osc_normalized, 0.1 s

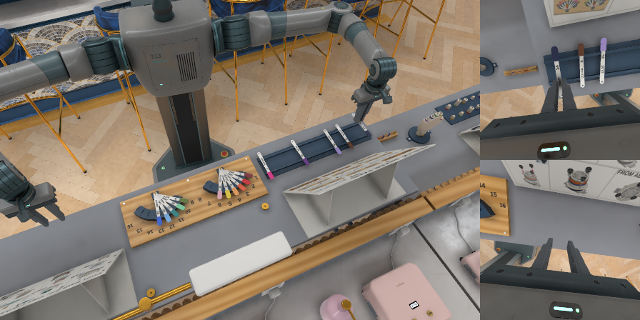R 532 -480 114, 0 0 -100, 14 -99 0, 38. L 383 671 67, 1 0 -100, 12 -99 0, 10. Base. Camera 1054 -22 1067, -51 15 -85, 27 96 1

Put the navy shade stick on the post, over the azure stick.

[0.000, 0.000, 0.000, 0.000, 0.000, 0.000, 0.41, 0.026, -0.147, 0.001, 0.000, 0.000, 0.000, 1.00, 0.000, 0.000, 0.000]
